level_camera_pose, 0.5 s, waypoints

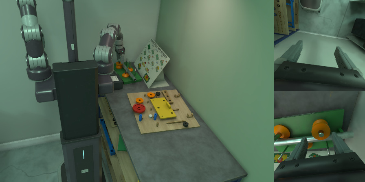R -69 973 1831, 10 99 5, -47 0 88, 70. L -635 716 1461, 0 100 0, -95 0 -33, 94. Base. Camera 1082, 5 58 81, 100 -8 0
R483743708510599505453500588070 L341679615500600500405500467094 B500500500

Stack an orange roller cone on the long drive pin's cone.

R499742660505600506429499571070
